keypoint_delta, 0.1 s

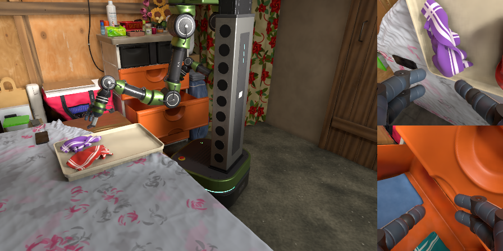R -163 524 1947, -73 53 44, 10 -56 82, 36, tips 0 -27 146, 12 26 146, -12 26 146. L -515 536 1223, -60 77 20, 28 44 -85, 36, tips 0 27 145, 12 -26 147, -12 -26 147. Base. Camera 1192, 0 41 91, 100 0 0

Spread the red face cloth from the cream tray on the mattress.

R504500500489493488475474485t500500500i500500500m500501500 L493502473513509486510513497t500501500i500500500m500499500 B500500500
